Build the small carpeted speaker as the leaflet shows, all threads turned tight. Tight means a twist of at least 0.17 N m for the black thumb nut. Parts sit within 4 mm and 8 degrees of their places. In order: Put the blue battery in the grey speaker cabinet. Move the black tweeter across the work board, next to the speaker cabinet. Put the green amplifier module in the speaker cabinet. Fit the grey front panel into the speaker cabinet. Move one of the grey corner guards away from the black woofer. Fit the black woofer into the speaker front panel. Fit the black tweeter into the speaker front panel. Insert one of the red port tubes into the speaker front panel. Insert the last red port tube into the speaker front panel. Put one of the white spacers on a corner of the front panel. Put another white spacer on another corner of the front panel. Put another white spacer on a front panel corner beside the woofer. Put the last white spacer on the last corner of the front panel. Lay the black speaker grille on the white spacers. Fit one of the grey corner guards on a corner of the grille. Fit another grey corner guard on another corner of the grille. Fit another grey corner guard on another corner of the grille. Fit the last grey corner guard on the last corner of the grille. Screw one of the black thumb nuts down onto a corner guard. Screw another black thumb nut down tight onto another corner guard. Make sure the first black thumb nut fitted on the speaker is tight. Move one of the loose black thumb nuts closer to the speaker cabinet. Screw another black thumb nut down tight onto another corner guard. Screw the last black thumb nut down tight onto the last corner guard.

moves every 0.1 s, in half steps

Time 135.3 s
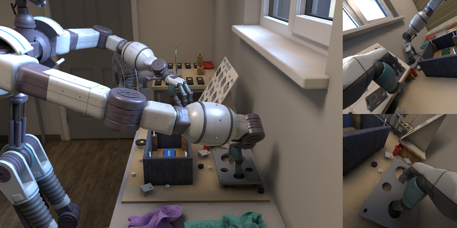C522 R559674533501600499501501600063t521516653i534599654m509600654e460590479 L509641632531588465442547566034t521470653i534415654m509414655e392571731

R489406501e494442449
R472396503e487440435
R451398506e479442420
R435404511e470444414
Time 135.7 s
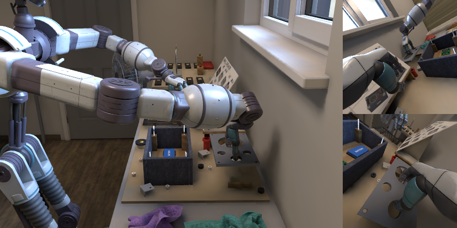C522 R554654534501600499501501600062t521516653i534599654m509599654e457578466 L509641632531588465442547566034t521470653i534415654m509414655e392571731

R420416515e464450413
R407430518e459456416
R397446518e456464421
R390454518e454470427
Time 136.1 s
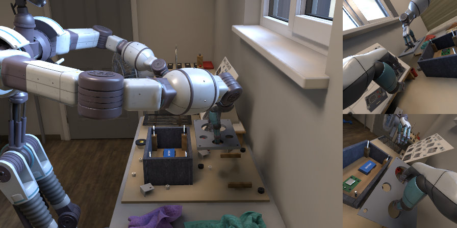C522 R535639538502600498501502600062t521516653i534599654m509599654e449568448 L509641632531588465442547566034t521470653i534415654m509414655e392571731

R386468519501498502500e454476435
R384480521e457480442
R386490521e458484446
R386502521e458490453
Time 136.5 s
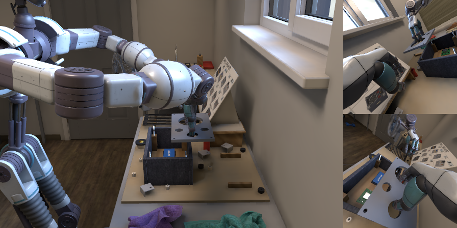C522 R511634542502600498501502600062t521516653i534599654m509599654e439562435 L509641632531588465442547566034t521470653i534415654m509414655e392571731

R390520520502498500500e465500460
R405530518e470506470
R435546511e483518484
R472540505e493518494
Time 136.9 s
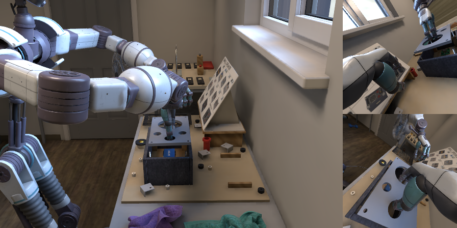C522 R492640545502600498500502600062t521516653i534599654m509599654e433563428 L509641632531588465442547566034t521470653i534415654m509414655e392571731

R491530502
R498514501501500502500
hold
hold
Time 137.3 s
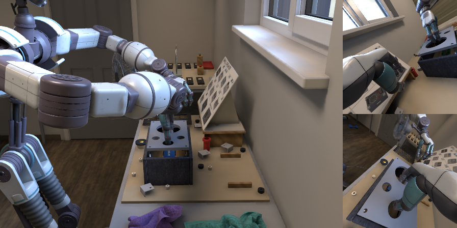C522 R491644546501600499500501600062t521516653i534599654m509599654e433565428 L509641632531588465442547566034t521470653i534415654m509414655e392571731

hold
hold
R500500500
R500504500
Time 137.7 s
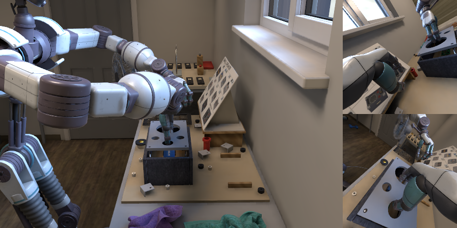C522 R490644546501600499500501600062t521516653i534599654m509599654e433565429 L509641632531588465442547566034t521470653i534415654m509414655e392571731

R498504500502502500500
R498504500
R500504498
R500506500
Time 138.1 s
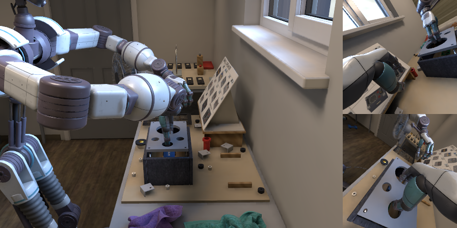C522 R490646545501600500501500600062t521516653i534599654m509599654e433566428 L509641632531588465442547566034t521470653i534415654m509414655e392571731

R500508500
R500508500
hold
R500500500
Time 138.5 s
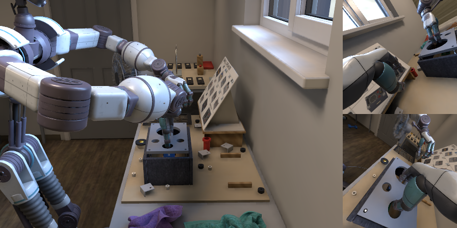C522 R490647545501600500501500600062t521516653i534599654m509599654e433567428 L509641632531588465442547566034t521470653i534415654m509414655e392571731

hold
hold
hold
R500514500
R500528500
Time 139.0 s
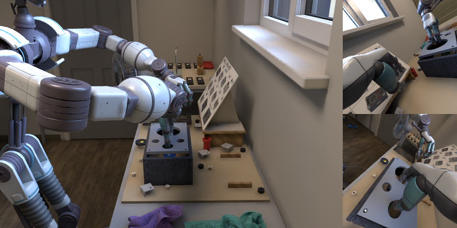C522 R491648545501600500501500600062t521516653i534599654m509599654e433568428 L509641632531588465442547566034t521470653i534415654m509414655e392571731

R500536500e504512507
R502532500
R502530500
R499532498
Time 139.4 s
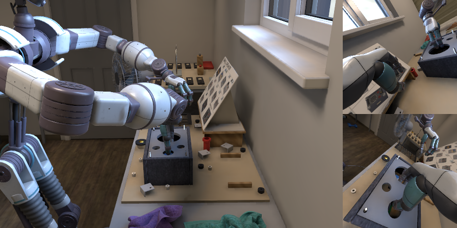C522 R491656546501600500501500600062t521516653i534599654m509599654e434571430 L509641632531588465442547566034t521470653i534415654m509414655e392570731

R500518498
hold
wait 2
R500500500t502523497i499488499m500489498
Rt501508500i500496500m500496500
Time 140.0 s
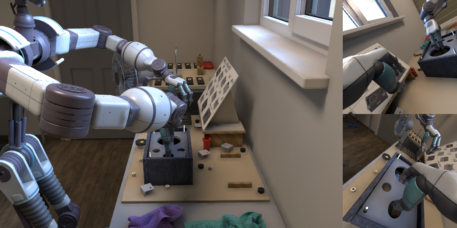C522 R491658545501600500501500600065t521515653i534600655m509600655e434572430 L509641632531588465442547566034t521470653i534415654m509414655e392570731

Rt500499500i500501500m500501500
hold
Ri500501500m500501500
Rt500499500i500501500
Rt500498500i500503500m500503500
Rt500493500i500507500m500507500
Rt500493500i500507500m500508500
Rt500495500m500505500
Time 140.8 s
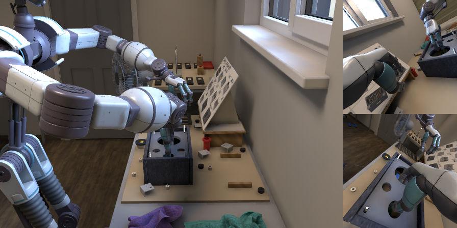C522 R491658545501600500501500600078t521508653i534607655m509607655e434572430 L509641632531588465442547566034t521470653i534415654m509414655e392571731

Rt500499500m500501500
hold
R500498500
R500484500
R500466500
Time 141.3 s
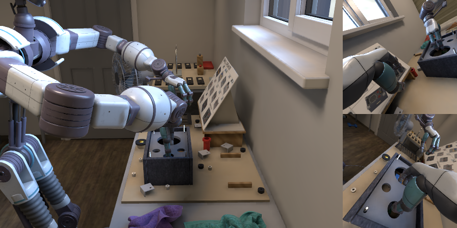C522 R491657545501600500501500600081t521507653i534609655m509609655e434572430 L509641632531588465442547566034t521470653i534415654m509414655e392571731

R500454500
R498456501e501474496
R500470502e502480499
R502486500
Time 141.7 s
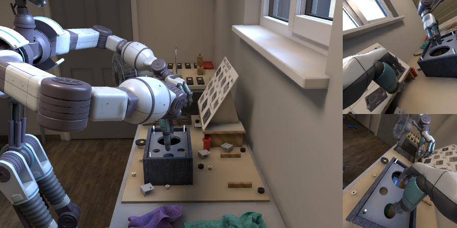C522 R491648545501600500501500600081t521507653i534609655m509609655e433567429 L509641632531588465442547566034t521470653i534415654m509414655e392571731

hold
L500500500
hold
hold
R504484476502504500500
